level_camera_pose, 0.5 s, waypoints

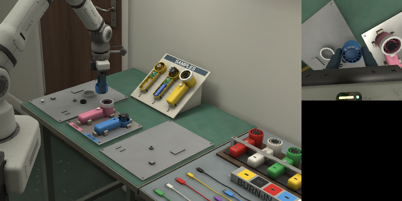R -174 861 1809, 0 100 0, 28 0 -96, 50. Base. Camera 942, 1 45 89, 100 -2 0
R456715702500600500528500404050 B500500500

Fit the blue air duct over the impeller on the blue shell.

R474710670500600500564500423044
